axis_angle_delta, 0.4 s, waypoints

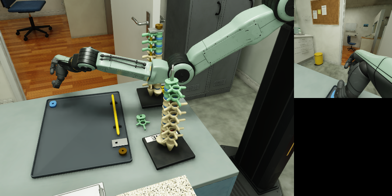R 872 -333 136, 57 -16 -81, 5 -97 22, 29, tips 22 23 128, 22 90 130, 8 52 90, -13 48 80. Base. Camera 766 610 686, -26 -75 -60, -95 32 0

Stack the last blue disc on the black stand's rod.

position: 0.0 0.1 -8.8; gripper: 2.9; thumb: 0.0 0.0 0.0; index: 0.0 0.0 0.0; middle: 0.1 0.0 0.0; ring: 0.0 0.0 0.0
base: 0.0 0.0 0.0
